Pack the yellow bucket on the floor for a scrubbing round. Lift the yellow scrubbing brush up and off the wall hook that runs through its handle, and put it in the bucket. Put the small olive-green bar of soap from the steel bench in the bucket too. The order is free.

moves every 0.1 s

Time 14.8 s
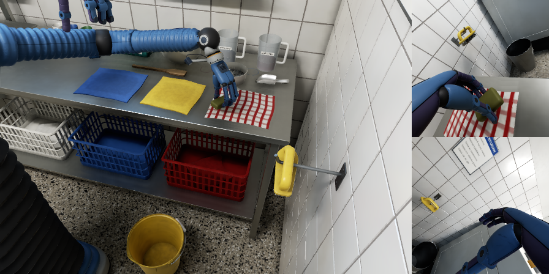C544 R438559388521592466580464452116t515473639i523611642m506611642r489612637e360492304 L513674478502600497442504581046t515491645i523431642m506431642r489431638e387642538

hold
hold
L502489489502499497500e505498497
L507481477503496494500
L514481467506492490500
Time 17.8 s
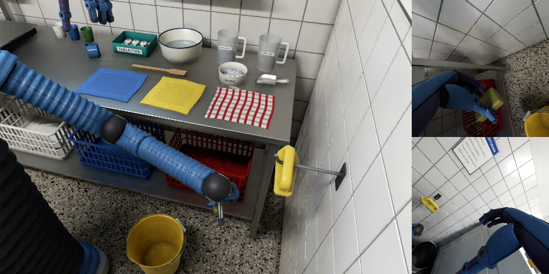C544 R439559388521592466580464452116t515473639i523611642m506611642r489612637e360492305 L510735400462588527414477454046t515491645i523431642m506431642r489431638e410687449

L455536501490484501500t502477501i498515496m500508497r500505498
L453536502491484501500
L451534504492484500500
L451534505493484500500
L451534506493485500500e455528512
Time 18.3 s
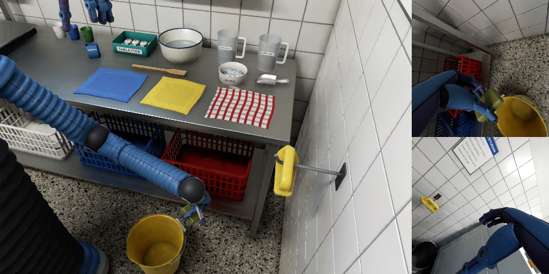C544 R438559388521592466580464452116t515473639i523611642m506611642r489612637e360492305 L482757400458591497433466434046t516492644i523430642m506431642r489432637e388705455

L451534506493486499500t500477502r500503499e453526513
L451535508494486499500e451524511
L451535507495486499500e449522509
L452536508495486498500e449519508
L453537508496487498500e449517507
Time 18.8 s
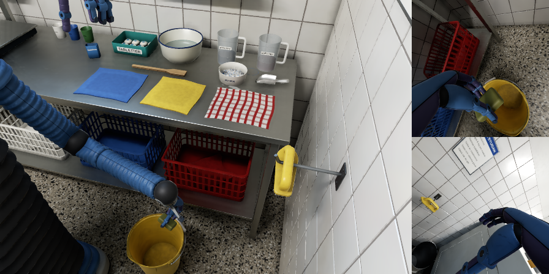C544 R438559388521592466580464452116t515473639i523611642m506611642r489612637e360492305 L457777403464590476451460422046t516491645i523430642m506431642r489431637e360717461

L455539508496488499500e451514506
L457541508496489499500
L459543508497490498500
L462545508498490498500
L467549506498492499500
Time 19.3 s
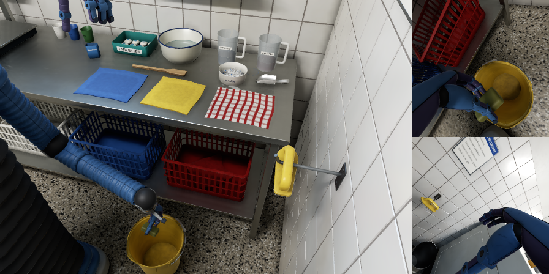C544 R438559388521592466580464452116t515473639i523611642m506611642r489612637e361492305 L435801406472589465466456417046t515491645i523430642m506431642r489431637e335724463

L472551505498493499500t499477501e476503497
L480548504499495499500e486502496
L487543503500497499500e494502494
L494532501
L497520501
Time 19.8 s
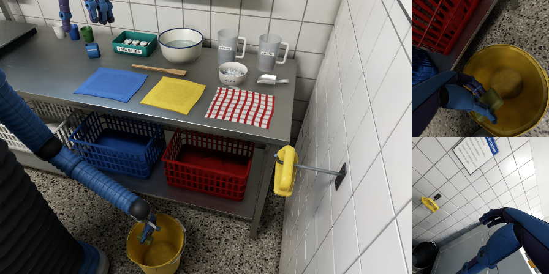C544 R439559388521592466580464452116t515473639i523611642m506611642r489612637e361493305 L428824408475589462470455416046t514491645i523431642m506431642r489431637e328725460

L499508500
L500501500
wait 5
L500498500
hold
hold
R498501499e506505500 L500501500e498503495
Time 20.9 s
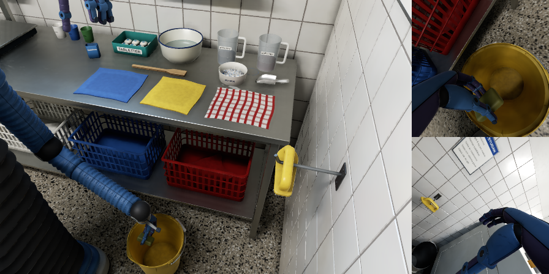C544 R439559388521592466580464452116t515473639i523611642m506611642r489612637e361493305 L428826408476589462470456415046t514491645i523431642m506431642r489431637e329725460

R499507499e512516497 L499507500e493510485
R499515499e517528494 L498515500e488520479
R500522498e518536494 L498521499e488526476
R500527498e518538494 L498525500500499500500e490527475
R499524499500500500500e515534496 L499523500e492525478
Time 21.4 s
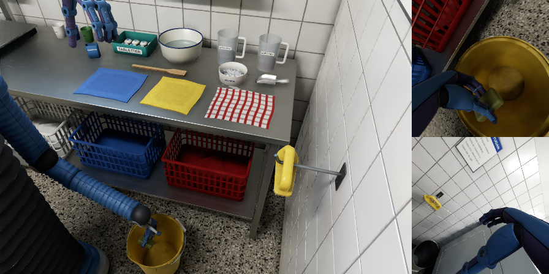C544 R439569388521592466580464452116t515473639i523611642m506611642r489612637e368506302 L427836408475589461471455416046t514491645i523431642m506431642r489431637e324735449

R498519500e512530497 L500519500e494523483
R497517500e510528497 L500518499e495523485
R498518499e510528497 L500518500e496523484
R498519499e511529497 L500518499e495523481
R498517499e511529497 L501516500e495522479
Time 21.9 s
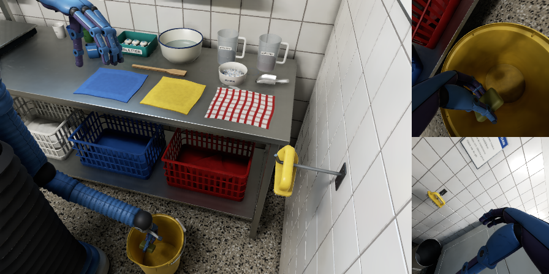C544 R439581388521592466580464452116t515473639i523611642m506611642r489612637e373521300 L427847408476589461471455415046t514491645i523431642m506431642r489431637e320747440

R497512500e509527498 L501512498e494522478
Re506518498 L502504499t502477502e495514478
R497498500 L502498499500500499500e498505485
Le501498494
hold
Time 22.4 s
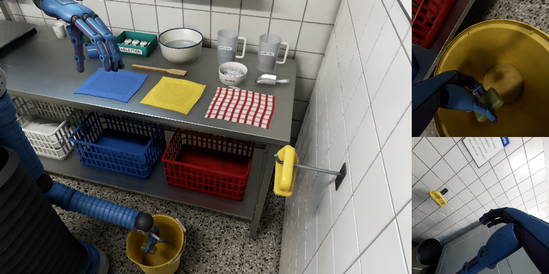C544 R438583389521592466580464452116t515473639i523611642m506611642r489612637e375528299 L428850408476589461471455416045t515491645i523430642m506431642r489431637e318753432

hold
L499514501e510501515
L498528501e519501529
L498541501500501500500t500478501e528499535
R498498499 L499548500e537497532
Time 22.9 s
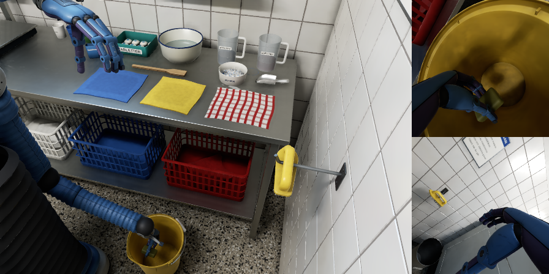C544 R439584389521592466580464452116t515473639i523611642m506611642r489612637e375528299 L428861408476589461470455416045t515491645i523430642m506431642r489431637e324753441

L498552501e543495526
L498552502e543495511
L499548503e538496492
L499542501e535496480
L500531500e529496480
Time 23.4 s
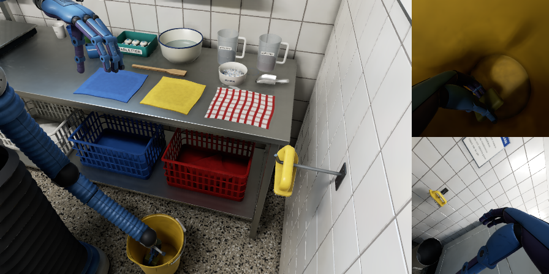C544 R438584388521592466580464452116t515473639i523611642m506611642r489612637e375528299 L427889409475589461470455416046t515491645i523431642m506431642r489431637e344751444

L500519500e522496485
L499508500e512498491
L499501500e506499496
Le504500498
hold
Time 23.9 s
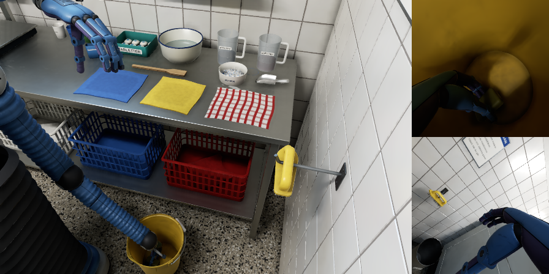C544 R438584388521592466580464452116t515473639i523611642m506611642r489612637e375528299 L427894409476589461470455416046t515491645i523431642m506431642r489431637e349750440

L500498500t500483501i500511497m500505498r501502500
Lt500494501i500504499m500502500r500501500
Lt500501500i499500500m500499500r499500500
Li499499500r499500500
Li500499500m500499500r500499500
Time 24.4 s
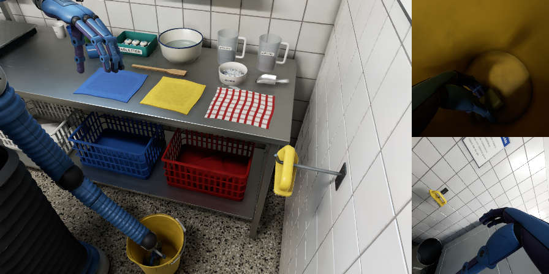C544 R438584388521592466580464452116t515473639i523611642m506611642r489612637e375528299 L427894408476589461470455416049t514493645i522430643m506430642r489431638e350750440

Lt500501500i500498500m500498500r501498500
Lt500505499i500492500m500492500r501491500
Lr500491500
hold
Lt501500500
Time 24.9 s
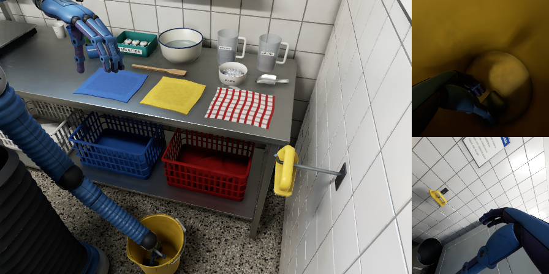C544 R438584388521592466580464452116t515473639i523611642m506611642r489612637e375528299 L427894408476589461470455416060t514497644i522422643m506422642r489421638e350750440

Lt501499500
Li501500500
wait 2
L500486500t500502499i500497500m500497500r500498500
L500471500
L499455500
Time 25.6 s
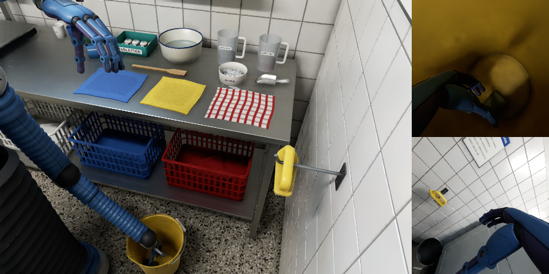C544 R438584388521592466580464452116t515473639i523611642m506611642r489612637e375528299 L427887409476589461470455416064t515498643i523419643m506419642r489419638e344751444

L501442500e472502534
L500436500e482497547
L499434500e487496543
L499433498e486496531
L499433498e487497523
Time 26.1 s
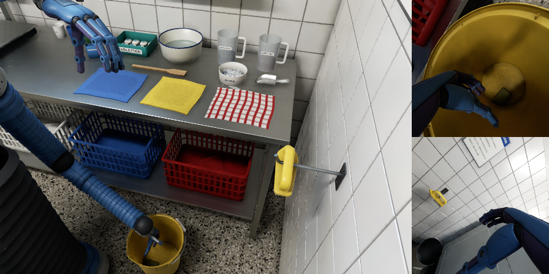C544 R439584389521592466580464452116t515473639i523611642m506611642r489612637e375528299 L428853408476589462470456415064t515498643i523419643m506419642r489419638e332750463

L500433500e490497520
L500433499e493497516
L500433499e497496515
L503433497500501500500e507494520
L508434494501503499500e515494517
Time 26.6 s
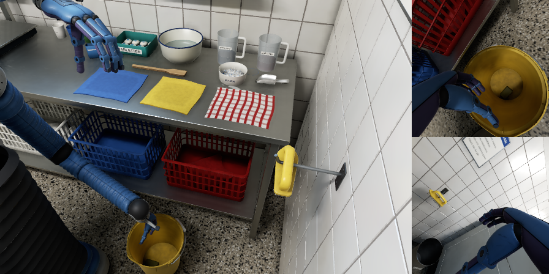C544 R438584388521592466580464452116t515473639i523611642m506611642r489612637e375528299 L428819408477590462469456416064t515498643i523419643m506419642r489419638e329748474

L514436490501505498500e521495509
L520437486501508496500e527496503
L525440483502510495500e533495500
L528443480502511494500e537495497
L531444479502512493500e540493496
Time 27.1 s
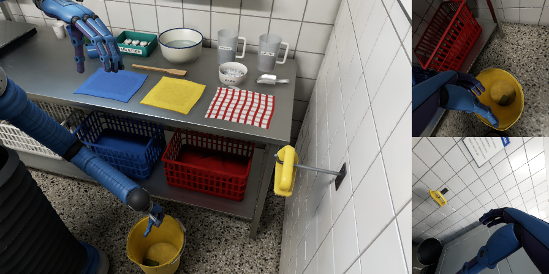C544 R438584388521592466580464452116t515473639i523611642m506611642r489612637e375528299 L441788400480593469452463421064t515498643i523419643m506419642r489419638e343745476

L532447478501513493500e542492495
L532447477501514493500e543490494
L532448477501514492500e543489493
L533447476500514492500e542487492
L532448476500514492500e542486491
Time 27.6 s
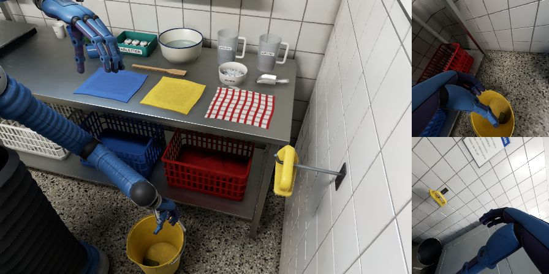C544 R438584388521592466580464452116t515473639i523611642m506611642r489612637e375528299 L459760388486596475429473436064t515498643i523419643m506419642r489419638e366740473

L532447476500514493500e542484490
L530447477500514493500e541483489
L529445477500513493500e541481488
L528445478500513494500
L527444478500513494500
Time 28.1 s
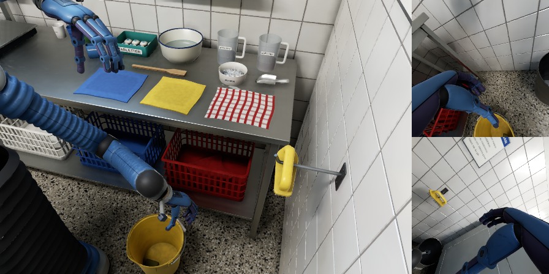C544 R438584388521592466580464452116t515473639i523611642m506611642r489612637e375528299 L476733376491597479412483456064t515498643i523419643m506419642r489419638e388730467

L527443479500513495500
L526443480500512495500e539474486
L526442482501512495500
L526442483501512495500
L527441484501512496500
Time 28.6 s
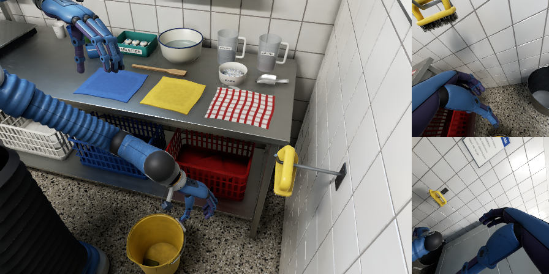C544 R438584388521592466580464452116t515473639i523611642m506611642r489612637e375528299 L491703367495598482403491477064t515498643i523419643m506419642r489419638e409716458

L527441486501511496500
L528441489502511496500e534463488
L529442491502511496500e533461490
L531443494503511496500
L533444497503511496500
